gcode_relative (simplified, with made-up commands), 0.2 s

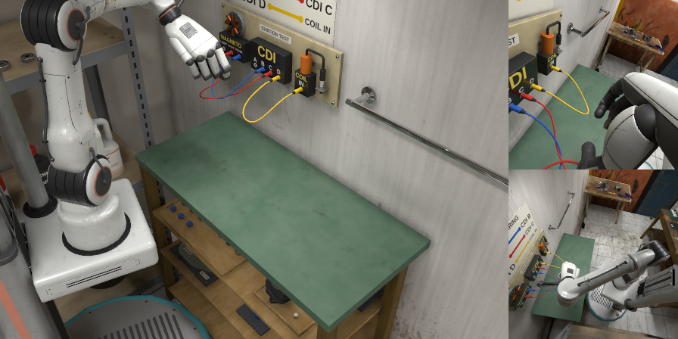R 497 249 335, 29 8 -95, 27 -96 0, 30, tips 23 31 157, 23 102 158, 9 62 105, -14 57 94, -30 55 84. Base. Camera 67 -999 1049, 31 71 -63, 91 -41 -2

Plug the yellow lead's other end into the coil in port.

G91 G1 X-20.0 Y14.9 Z-0.1 A0.0 B0.0 C0.0 S30.0
